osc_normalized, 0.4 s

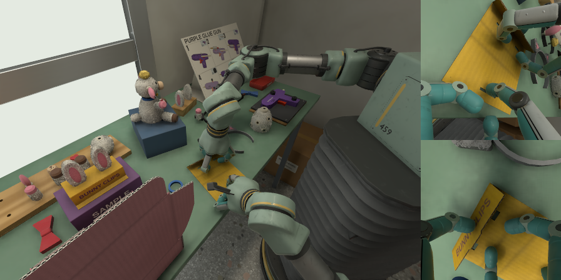R 547 -142 9, 7 -13 -99, -49 86 -15, 43, tips 0 -31 133, 25 14 132, -24 14 132. L 504 -38 12, 13 -76 -63, 10 -63 77, 10, tips 0 0 147, 17 -10 108, -17 -10 108. Base. Camera 617 318 516, -11 -74 -66, -99 12 2

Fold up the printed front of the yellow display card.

[-0.021, 0.031, 0.001, 0.193, 0.116, -0.003, 0.33, 0.000, -0.033, 0.009, 0.040, 0.028, 0.012, -0.046, 0.029, 0.014, 0.000, -0.002, 0.000, 0.000, 0.000, 0.000, 0.82, 0.000, 0.000, 0.000, 0.000, 0.000, 0.000, 0.000, 0.000, 0.000, 0.000, 0.000, 0.000]
